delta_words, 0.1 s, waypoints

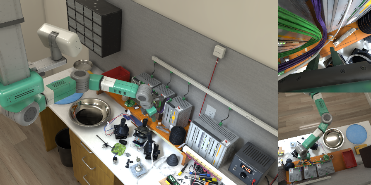R 167 1144 1189, 30 94 16, 48 -1 -88, 33. Camera 2050, 5 63 78, 100 -8 0

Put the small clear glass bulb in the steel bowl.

R left 13 down 4 away 4 tipnear 3 ccw 11 tipleft 3 open 1
